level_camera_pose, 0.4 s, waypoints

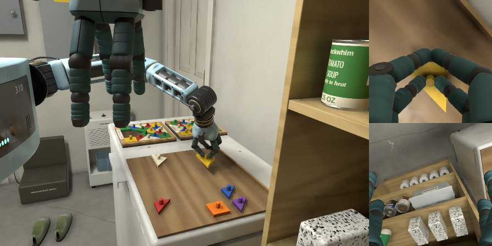R -76 75 306, 0 100 0, -3 0 100, 112, tips 19 -66 131, 19 66 131, -19 66 131, -19 -66 131. L 91 399 874, 16 91 39, 93 0 -38, 0, tips 19 7 130, 19 -6 131, -19 -12 132, -19 12 132. Base. Camera 473, 1 32 95, 100 -2 0
R481519326500600500497500600112t500500500i500500500m500500500r500500500 L523600469516591539593500462000t500500500i500500500m500500500r500500500 B500500500

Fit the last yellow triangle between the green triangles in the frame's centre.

L521597470t500498499i500504498m500508497r500492497
